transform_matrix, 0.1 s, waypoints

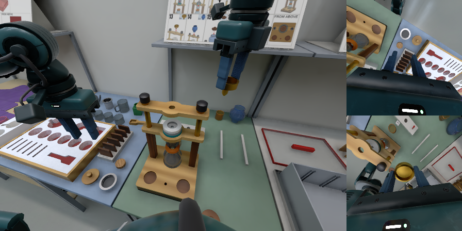R 432 -96 1141, 1 0 -100, 70 -72 1, 49. L 323 263 1024, 0 1 -100, -8 100 1, 38. Base. Head 6 39. Camera 114 9 1276, 77 8 -63, 10 -99 0
right matrix: 0.716 0.698 0.010 0.432 0.698 -0.716 -0.001 -0.096 0.007 0.008 -1.000 1.141; gripper: 0.049
left matrix: -0.997 -0.080 0.003 0.323 -0.080 0.997 0.007 0.263 -0.004 0.007 -1.000 1.024; gripper: 0.038
base: 0.000 0.000 0.000
head: 0.104 0.682

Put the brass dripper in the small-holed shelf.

right matrix: 0.708 0.707 0.010 0.423 0.707 -0.708 -0.002 -0.057 0.006 0.009 -1.000 1.175; gripper: 0.039
left matrix: -0.997 -0.080 0.003 0.322 -0.080 0.997 0.007 0.263 -0.004 0.007 -1.000 1.025
head: 0.098 0.682
